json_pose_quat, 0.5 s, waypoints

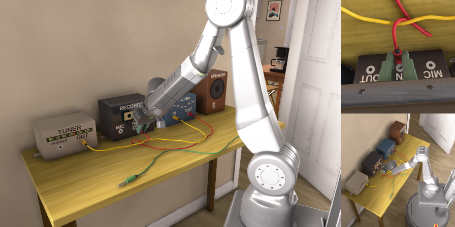R 565 -154 48, 48 -26 -84, 48 88 0, 12. Camera 75 656 446, 38 -86 -33, -91 -41 1
{"arm": {"position": [0.565, -0.154, 0.048], "rotation": [0.278, 0.236, 0.929, -0.071], "gripper": 0.012}}

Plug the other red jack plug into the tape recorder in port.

{"arm": {"position": [0.588, -0.166, 0.049], "rotation": [0.280, 0.236, 0.928, -0.073], "gripper": 0.000}}
